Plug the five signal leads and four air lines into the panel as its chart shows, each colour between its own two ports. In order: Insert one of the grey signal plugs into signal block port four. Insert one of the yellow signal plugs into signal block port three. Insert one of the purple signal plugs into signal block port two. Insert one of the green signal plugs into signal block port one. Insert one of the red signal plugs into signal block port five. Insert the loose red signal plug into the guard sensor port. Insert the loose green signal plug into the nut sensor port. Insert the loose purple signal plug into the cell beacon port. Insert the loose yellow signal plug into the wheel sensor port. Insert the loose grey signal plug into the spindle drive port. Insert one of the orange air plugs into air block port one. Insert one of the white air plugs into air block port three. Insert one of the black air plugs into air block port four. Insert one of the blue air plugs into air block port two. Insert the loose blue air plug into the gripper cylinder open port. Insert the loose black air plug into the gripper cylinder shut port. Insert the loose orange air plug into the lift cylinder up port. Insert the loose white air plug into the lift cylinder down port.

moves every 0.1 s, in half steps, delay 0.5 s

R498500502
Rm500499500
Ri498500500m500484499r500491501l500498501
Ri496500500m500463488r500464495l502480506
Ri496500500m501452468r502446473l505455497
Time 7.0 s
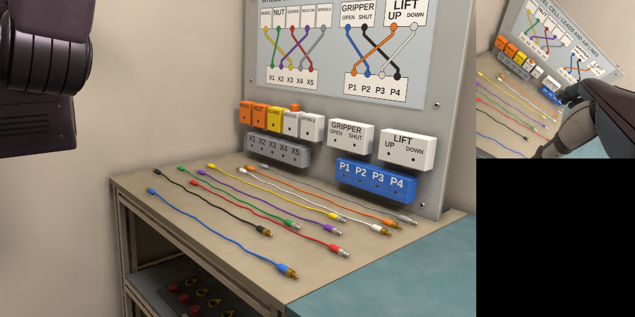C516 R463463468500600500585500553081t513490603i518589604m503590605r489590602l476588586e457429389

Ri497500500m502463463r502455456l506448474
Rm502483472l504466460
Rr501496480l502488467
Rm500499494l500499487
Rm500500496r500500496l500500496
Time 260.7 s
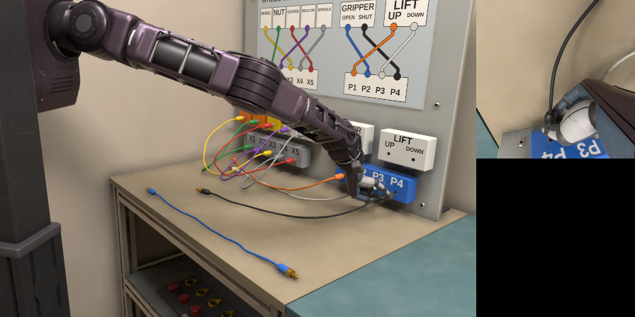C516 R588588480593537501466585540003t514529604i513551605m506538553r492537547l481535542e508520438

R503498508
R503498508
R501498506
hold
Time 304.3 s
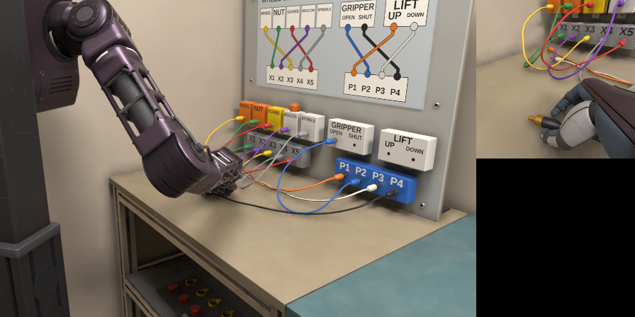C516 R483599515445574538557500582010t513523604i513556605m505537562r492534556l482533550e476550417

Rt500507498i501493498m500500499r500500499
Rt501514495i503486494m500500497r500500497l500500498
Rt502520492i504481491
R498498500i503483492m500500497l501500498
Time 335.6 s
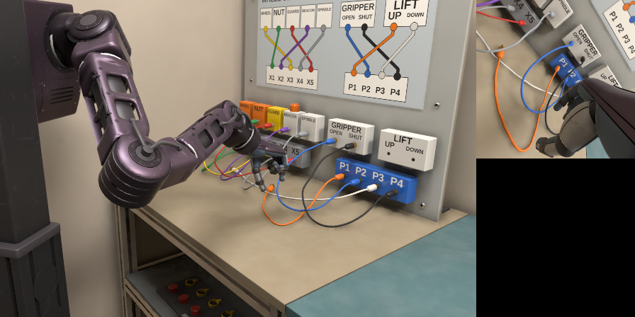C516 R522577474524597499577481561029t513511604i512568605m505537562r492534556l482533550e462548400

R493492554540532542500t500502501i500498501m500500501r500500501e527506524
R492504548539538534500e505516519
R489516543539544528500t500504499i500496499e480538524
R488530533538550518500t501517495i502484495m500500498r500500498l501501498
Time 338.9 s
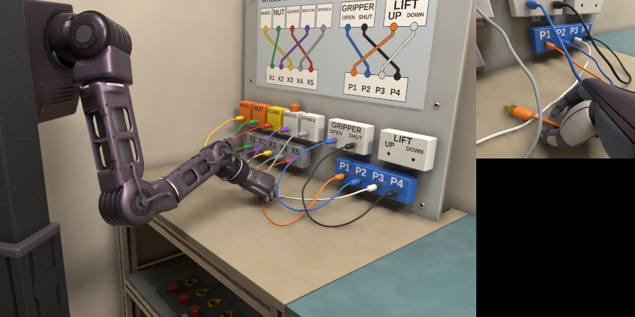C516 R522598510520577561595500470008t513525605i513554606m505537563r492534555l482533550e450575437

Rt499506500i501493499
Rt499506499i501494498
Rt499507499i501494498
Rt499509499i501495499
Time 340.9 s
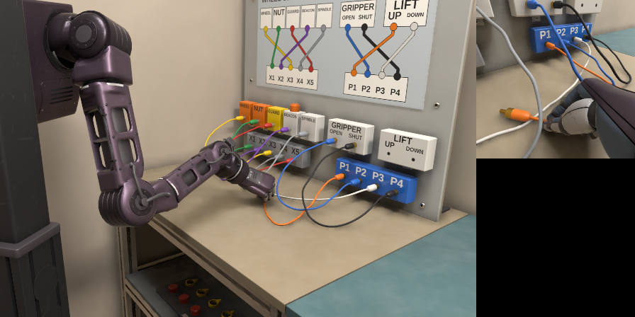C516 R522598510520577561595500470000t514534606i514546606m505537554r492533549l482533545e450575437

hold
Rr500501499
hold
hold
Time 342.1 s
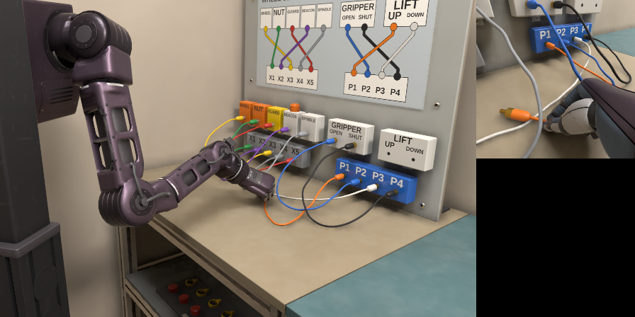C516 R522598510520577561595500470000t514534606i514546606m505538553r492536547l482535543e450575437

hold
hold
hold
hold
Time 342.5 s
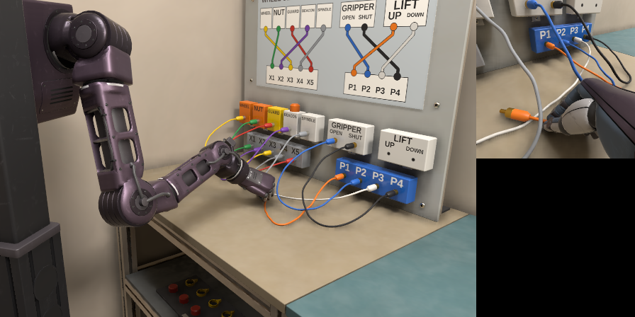C516 R522598510520577561595500470000t514534606i514546606m505538553r492536547l482535543e450575437

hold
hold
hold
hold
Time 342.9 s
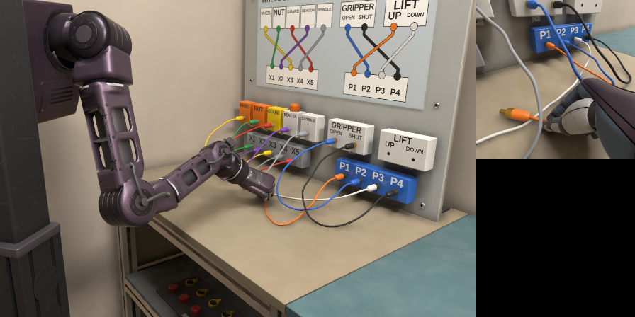C516 R522598510520577561595500470000t514534606i514546606m505538553r492536547l482535543e450575437

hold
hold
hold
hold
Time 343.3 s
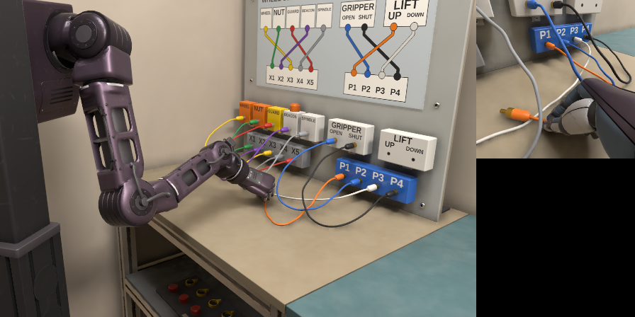C516 R522598510520577561595500470000t514534606i514546606m505538553r492536547l482535543e450575437

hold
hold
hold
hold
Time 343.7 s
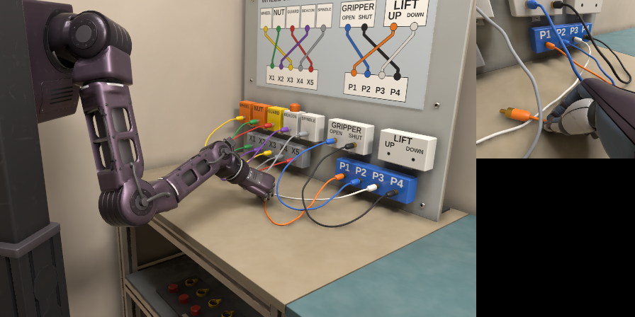C516 R522598510520577561595500470000t514534606i514546606m505538553r492536547l482535543e450575437

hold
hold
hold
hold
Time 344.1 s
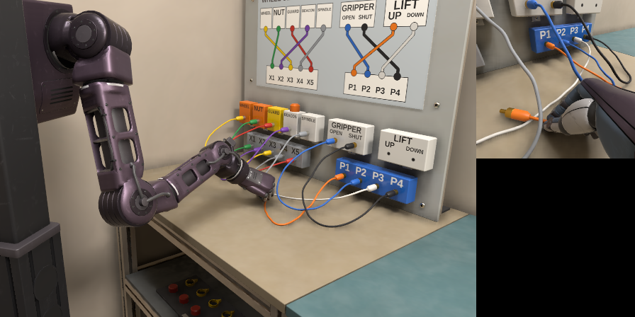C516 R522598510520577561595500470000t514534606i514546606m505538553r492536547l482535543e450575437

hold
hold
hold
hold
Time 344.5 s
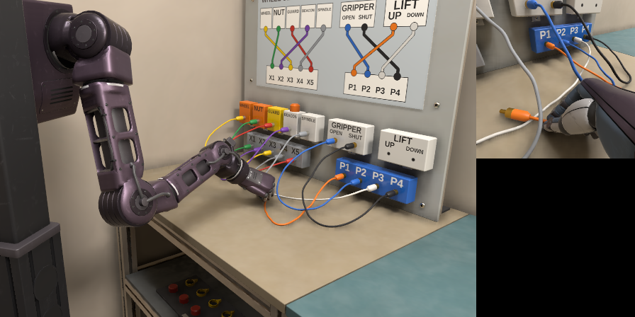C516 R522598510520577561595500470000t514534606i514546606m505538553r492536547l482535543e450575437

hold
R500496500t500518494i503481493
R500490500t499508497i501491497m500499503r500500501l501499503
R498480500t499494499i500505499m500498506r500498505l501498506
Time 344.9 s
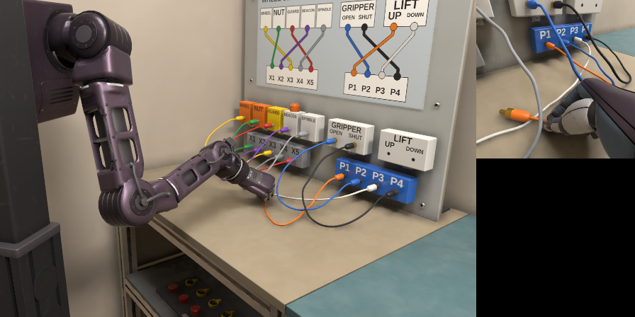C516 R522598510520577561595500470000t514534606i514546606m505538553r492536547l482535543e450575437

R498474502t499488498i499514500m500500506l500499504
R500480514502502500500t499487498i499514498m500500505
R505490526502506500500i499510499m500500505r500500502l500500501
R508498533502508498500t500496500i500502500m500499503e507508537
R508500533502508498500m500500502r500500502l500500501e517504529
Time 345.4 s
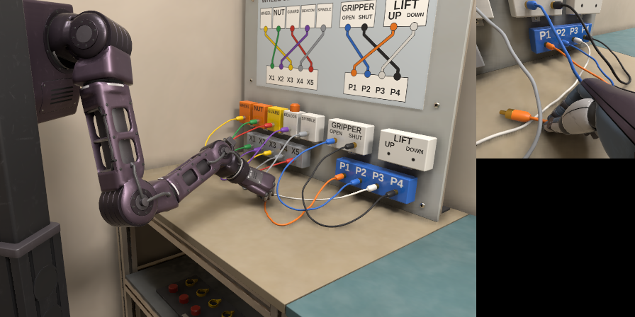C516 R522597510519577561595500469000t514533606i514546606m505537554r492536548l482534544e450575437

R508498533502508500500l500500501e524500522
R508498531502508500500r500500502l500500501e519500527
R506498532502508498500l500500501e508502535
R506500532502508498500
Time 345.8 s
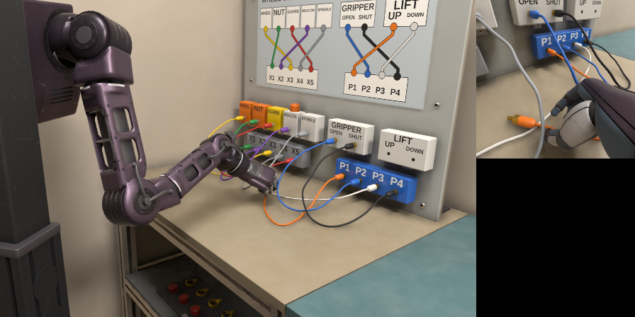C516 R522594513521576561594500467014t513521604i513559605m505536561r492534552l482533548e451576442

R505504530502508500500r500499501
R504510524502506500500l501500501
R502518514
R499522504500500500500
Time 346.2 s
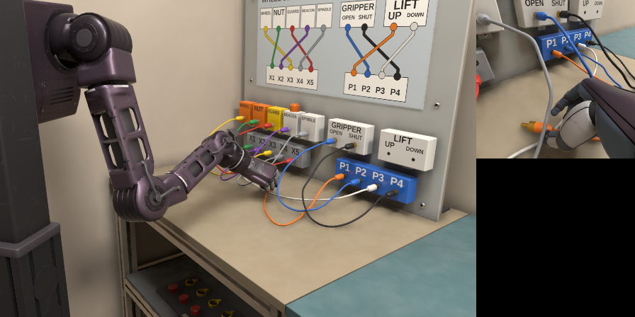C516 R525594520525575561592500462014t513521604i513558606m505537562r492534554l482533549e454577447

R497516494500490500500
R494510489500478500500
R495504483500470500500
R495502483500470500500
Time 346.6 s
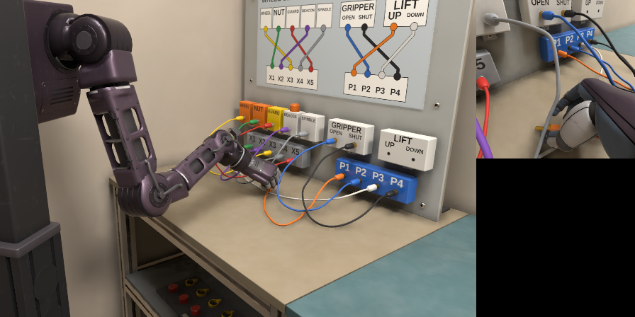C516 R526595525529574561591500458014t513521604i513558606m505537562r492534555l482533550e454577453

R496500489500480500500
R497500496500490500500t498500500i499500500
Ri499500499
hold
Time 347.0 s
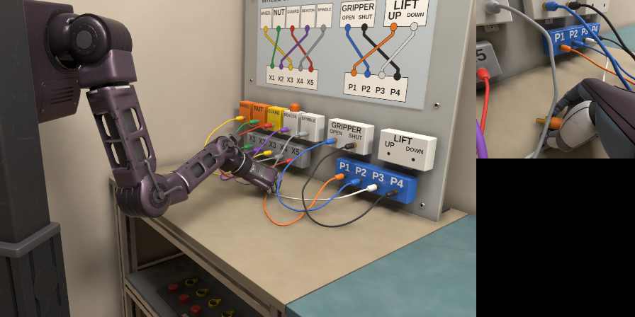C516 R525598524523574563594500466014t513521604i513558606m505537562r492534555l482533550e456576447

hold
R500502498500502500500t498500500
R501502496500504500500t498505500i500497501
Rt499505500
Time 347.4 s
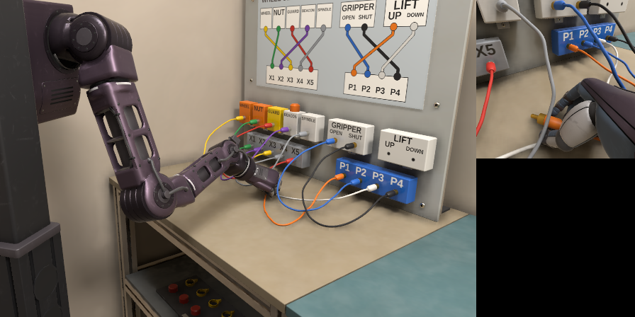C516 R525598522515574565598500478014t513521605i513558606m505537562r492534555l482533550e459574441

Rt499506500i500496501
Rt499505500i500494500
Rt499505500i500493500
Rt499505500i500492500
Rt499502499i500496499
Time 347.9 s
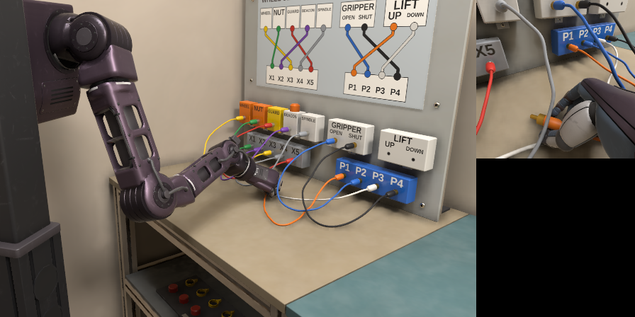C516 R525599521516574565597500477012t514522605i513556605m505537563r492534555l482533550e458575441

Rt500508497i502489496m500500499r500500499l500500499
Rt501516494i503483492m500500497r500500497l500500498
Rt502521492i504479491
Ri503481492m500500497l500500498
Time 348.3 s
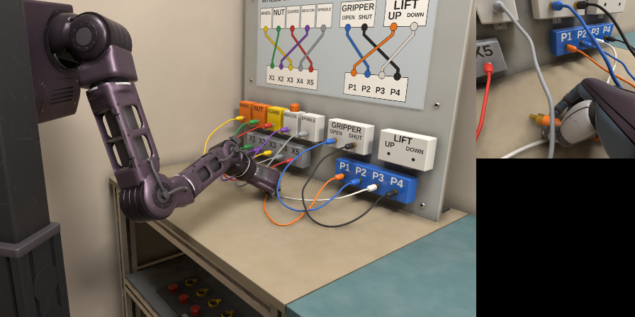C516 R525598521516574565597500476005t513527605i513552606m505537563r492534555l482533550e458575441

R498500502m500500497r500500498l501500498
R498496502r500500498
Rm500500497r500500498l500500498
hold
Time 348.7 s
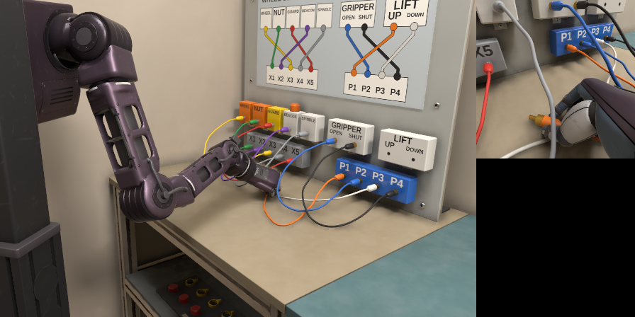C516 R525599521516574565597500476003t513528605i513549605m506537561r492534554l482533549e458575441

Rm500500497r500500498l500500498
hold
hold
Rt505518493m500501498r500501498l500501498
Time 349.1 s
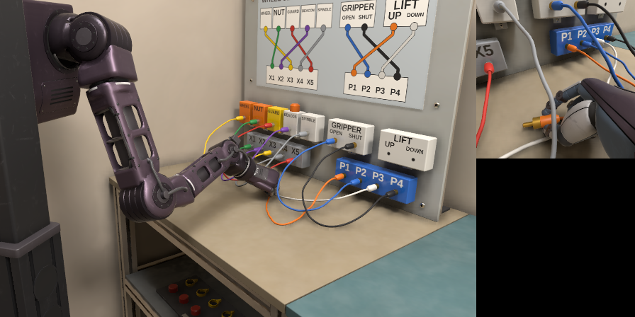C516 R525598521516574565597500477000t510530604i525546605m506537558r492533552l483533547e458575442

hold
hold
hold
Rr500501499l500501500
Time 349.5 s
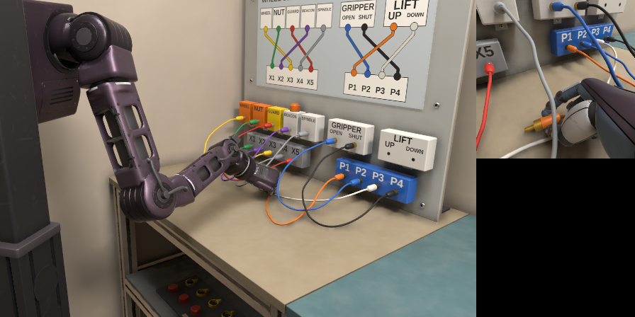C516 R525598521516574565597500476000t510531604i525545605m506537554r492533550l482533545e458575442

hold
hold
hold
hold
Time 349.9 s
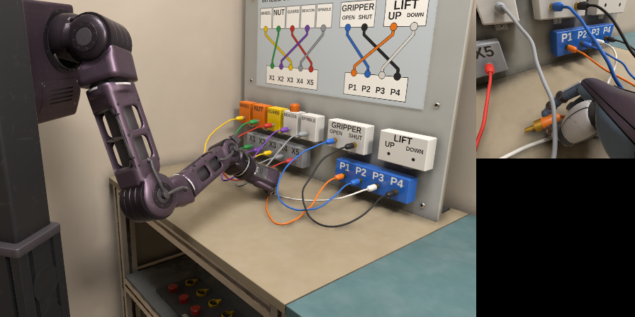C516 R525598521516574565597500476000t509531604i525545605m506538553r492535548l482535543e458575442

hold
hold
hold
hold
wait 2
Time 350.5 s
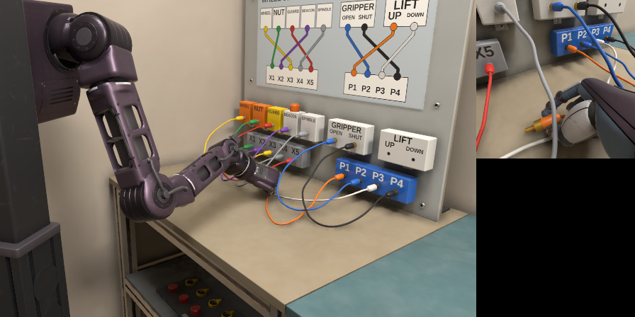C516 R525598521516574565597500476000t509531604i525545605m506538553r492535548l482535543e458575442

hold
hold
hold
hold
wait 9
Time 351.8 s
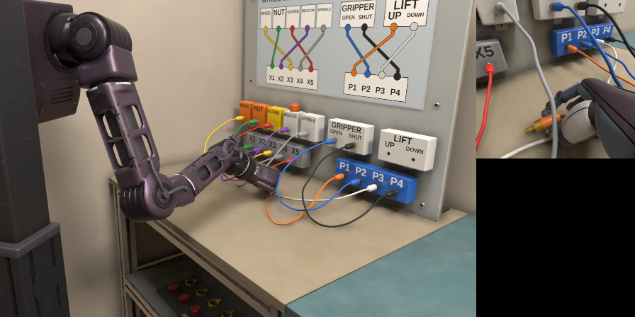C516 R525598521516574565597500476000t509531604i525545605m506538553r492535548l482535543e458575442

hold
hold
hold
hold
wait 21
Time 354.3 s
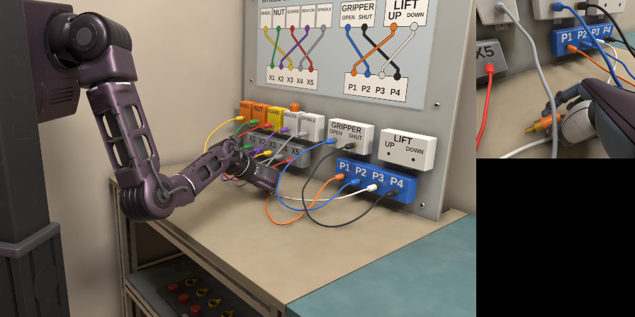C516 R525598521516574565597500476000t509531603i525545605m506538553r492535548l482535543e458575442

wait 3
Rt505516494i491487494r499501499
Rt505507498i491495497m500499504r500500501l501499502
Rt504495500i491505499m500500506r500499503l501498505
Rt504490501i498507499m500499508r500498507l501498506
Rt503491501i498507500m500499506
Rt502492500i498507500l500500503
Rt500497500i498502500r500500502
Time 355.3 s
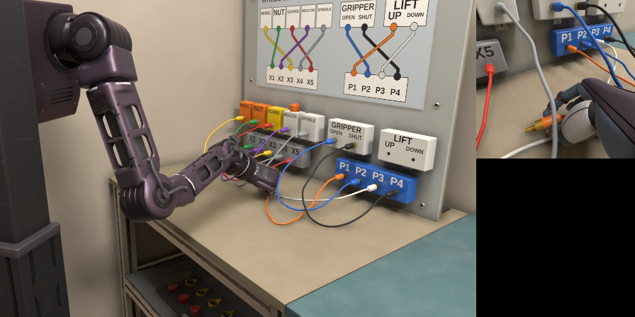C516 R525598521516574565597500476001t509531604i516551606m506538553r491536548l482535543e458575442

Ri499500500l500500501
Rt499501500i500499500
R498502502
hold
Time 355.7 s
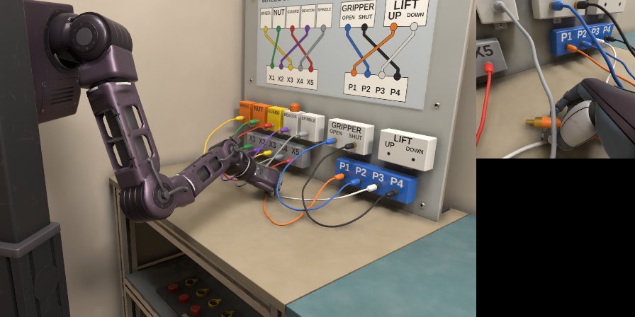C516 R525598521516574565597500476013t513521605i513558605m506536562r492534554l483533549e458575441

R498502500
hold
hold
R502502502500484500500
R502502502500468500500
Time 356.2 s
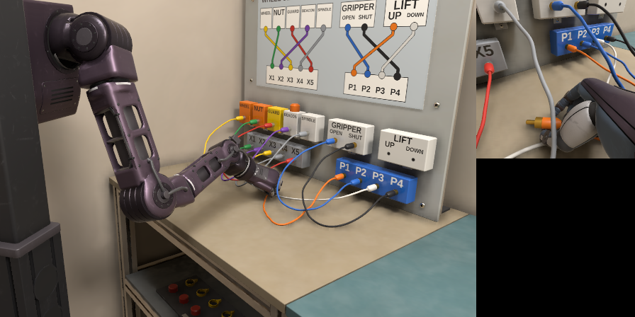C516 R525598522516574565597500476014t513521604i513558605m506536562r492534555l482533550e458575442

R504502501500460500500
R504500501500462500500
R502502502500474500500
Rt498500500
Rt497500500
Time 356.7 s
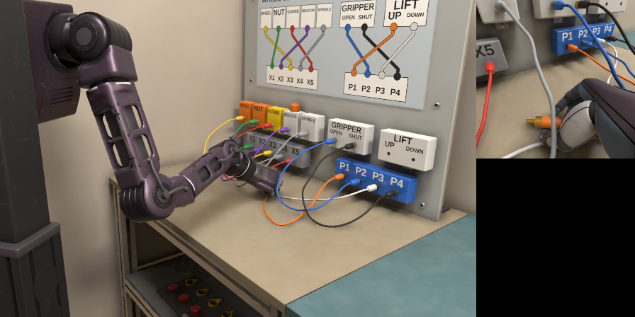C516 R525599522511574566599500483014t514521604i513558605m506536562r492534555l482533550e462572438

hold
Rt498504500i500496500
hold
Rt499505500i500495500
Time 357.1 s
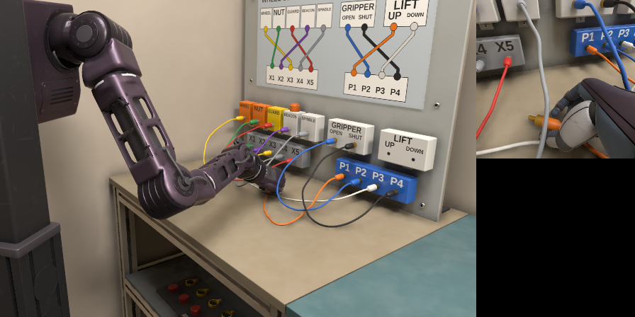C516 R526599522497574567600500504013t514521604i513557605m506536562r492534555l482533550e470567432

Rt499505500i500495500
Rt499505500i500495500
Rt499505500i500495500
Rt499500500i501494500
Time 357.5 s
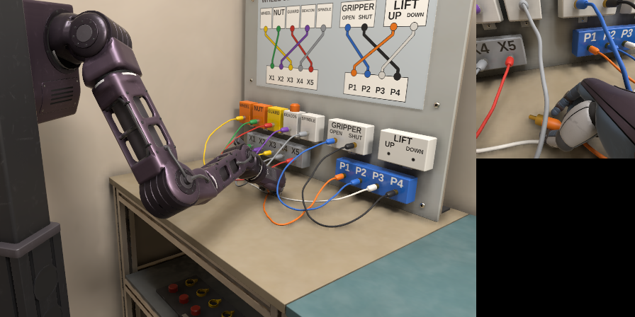C516 R525599522497574567600500505012t514522605i513557605m506536562r492534555l482533550e470567432

Rt499505498i501494498
Rt500511497i502489497m500501498r500500498l500500498
Rt500516495i502486494m500500497
Ri502486495r500500497
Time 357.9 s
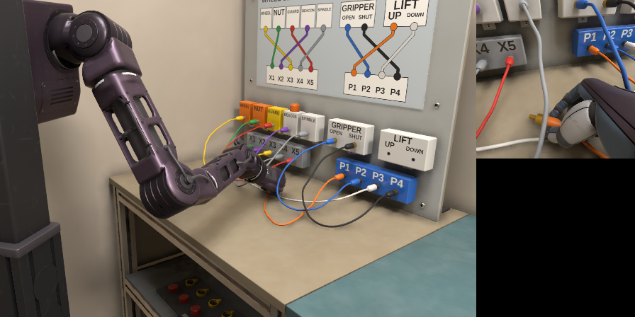C516 R526599522497574567600500505005t514526605i513552606m506536562r492534555l482533550e470567432

R498500502m500500497l501500498
R498498502r500500498
Rm500500497r500500498l501500498
R498496502t500511497i502490497r500500498l500500498
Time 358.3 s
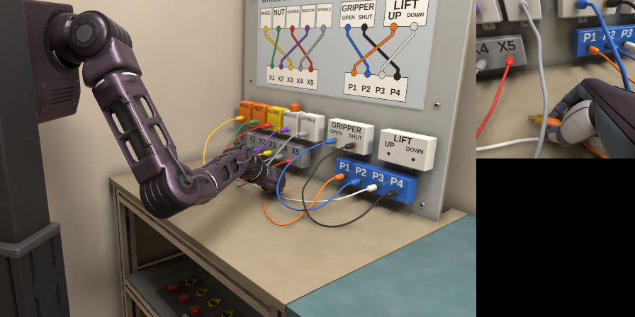C516 R525599522497574567600500505004t514527605i514550606m506537561r492534554l482533549e470567432

Rt500508498i501493498m500500497r500500498
Rr500501498
Rm500501500l500501499
hold
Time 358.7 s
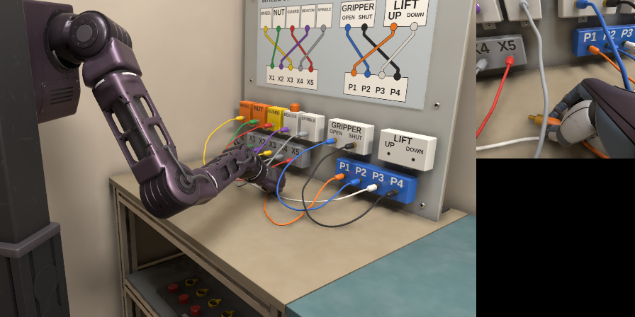C516 R525599522497574567600500505003t514527605i513550606m506537558r492534552l483533547e470567432

hold
hold
hold
R498500500
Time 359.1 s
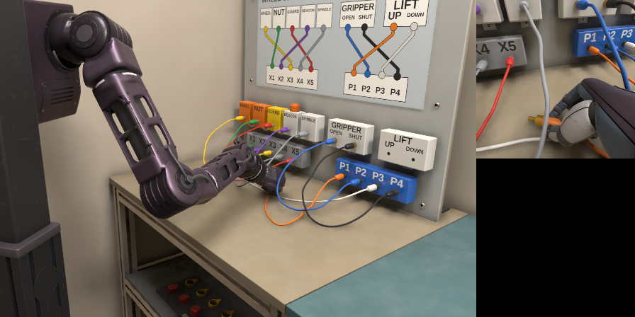C516 R525598522497574567600500505004t513527605i514550606m506537555r492534550l482533545e470567432

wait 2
R486486478t501512496i502489496r500500501
R472474454t501516495i502485495m500500499r500501500
R454468423m500500498r500501499l500501499
R440466403t502519493i503482493
R435454396t503521492i504479491m500500498r499501498l500501498
R439438397502500502500t503524490i503476489e445436394
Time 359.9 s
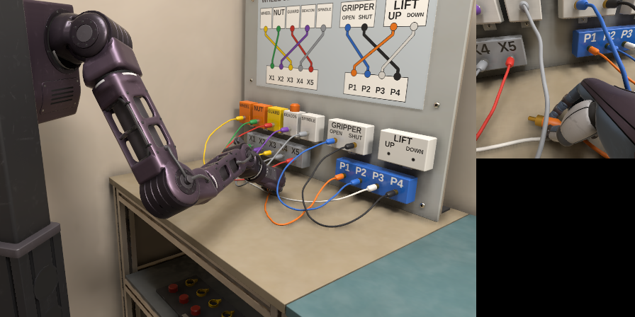C516 R525597521497574567600500505004t513527605i514550606m506537556r492535549l482534545e470566430

R450424403516506507500t505526489i501475487e443424398
R467414408531512515500t507529487i504472485
R499408417540522521500t508530486i505471484e439436434
R535410425541532527500e448474471
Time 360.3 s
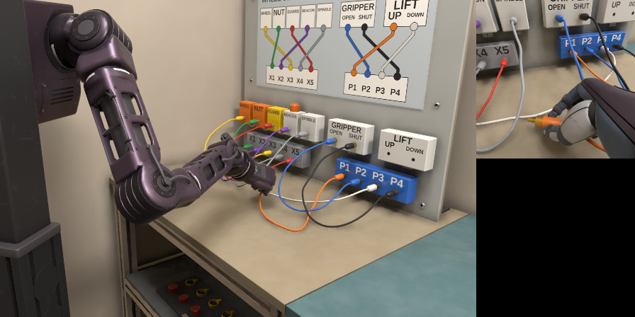C516 R514590502497574567600500504002t511529604i518549606m506537554r492536548l482535544e460561412

R573424442534540531500e484518511
R601442460524544530500e534534531
R618460479511546528500e582528540
R627474492503546528500e610514547
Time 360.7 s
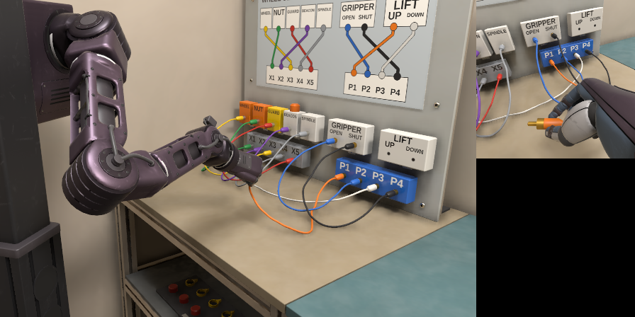C516 R508573484497561579600508497002t508529604i513549606m506537553r491536547l482535543e448546394

R633486503497544527500e626498555
R632494511494542525500e631474554
R631502519490542526500e635458561
R632508525486540525500e633434562
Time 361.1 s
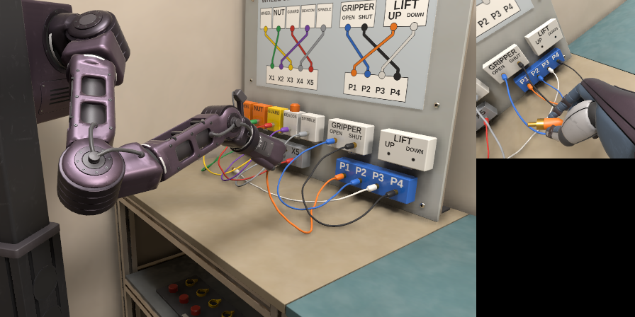C516 R527560475510547587591531472002t507529604i514549606m506537553r491536547l482535543e452550398

R632514531484538525500e628414571
R624518535484534523500e620400582
R603518532488526514500e591414579
R578516527491516508500
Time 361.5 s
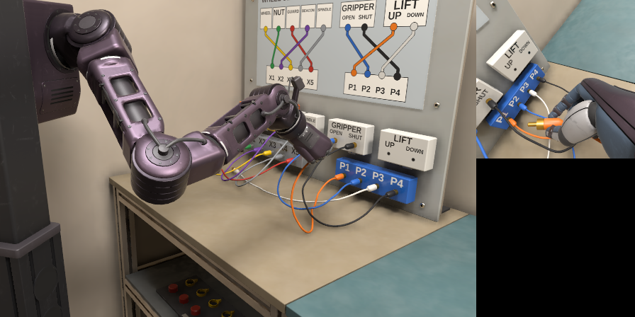C516 R554559476525553581572546448002t507529604i514549606m506537553r491536547l482535543e478546409

R541508515
R515500505498504498500
Rt509527488i505475487
Rt508519493i503483492r500500499
